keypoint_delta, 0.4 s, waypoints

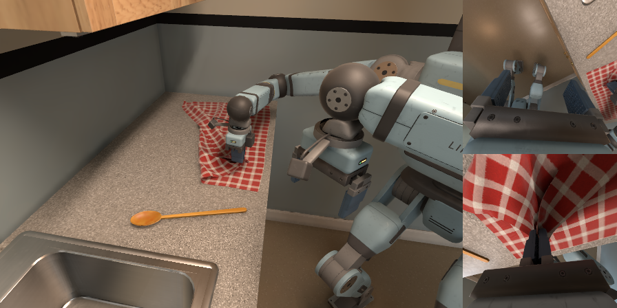R 30 500 729, 0 100 0, 38 0 93, 3. L 162 304 351, 0 100 0, -57 0 82, 94. Camera 1456, 1 56 83, 100 -2 0

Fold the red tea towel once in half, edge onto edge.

R500486506497500496501500504 L500500500
